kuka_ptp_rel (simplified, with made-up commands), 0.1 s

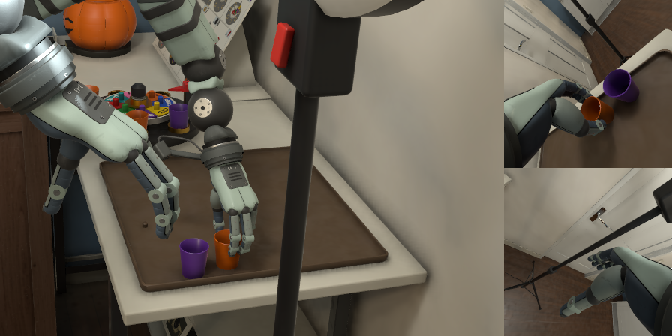R joints 156 -15 -73 107 -73 -24 -2, 426 -367 356, 0 0 -100, 100 0 0, 81, tips 13 -10 103, 18 89 104, 3 90 105, -11 90 102. L joints 129 -11 -15 110 -46 7 -46, 486 108 48, 0 0 -100, -59 81 0, 36, tips 13 -15 104, 20 -63 105, 5 -63 105, -8 -34 52. Torso joints 702. Base. Camera 583 -974 707, -6 90 -44, 99 9 6

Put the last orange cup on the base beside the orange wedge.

L: PTP_REL {A1 1.48, A2 0.01, A3 -0.20, A4 0.57, A5 -0.29, A6 -0.95, A7 0.24}
L: GRIP(21.2)
